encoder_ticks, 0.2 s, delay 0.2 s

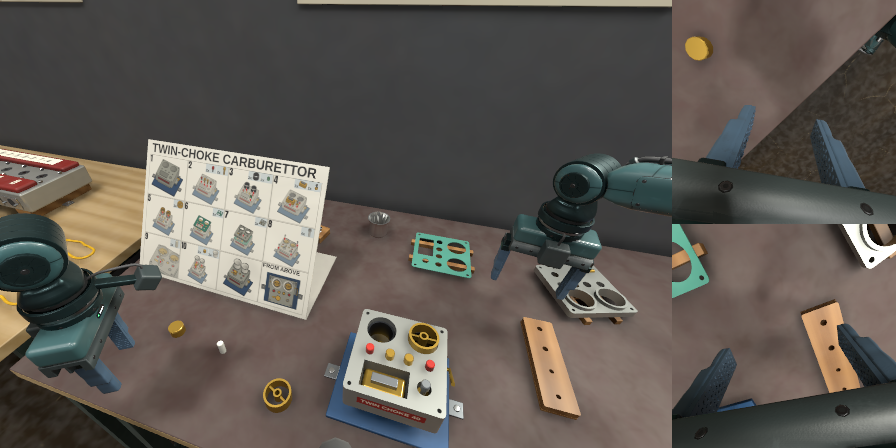R joints 105 57 -118 91 99 -74 55, 491 -347 105, 0 1 -100, -42 -91 -1, 96. L joints 97 77 -105 128 86 -82 -26, 341 307 106, 0 0 -100, -97 -23 0, 54. Torso joints 376. Base. Head 0 37. Camera 117 0 518, 80 0 -60, 0 -100 0
3246,2696,701,3080,3172,1205,2676,96,3147,2924,853,3504,3027,1113,1753,54,376,0,0,2048,2047,2469

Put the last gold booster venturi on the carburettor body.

3247,2698,701,3081,3171,1206,2675,96,3147,2923,853,3505,3027,1112,1755,54,376,9,37,2138,2047,2469
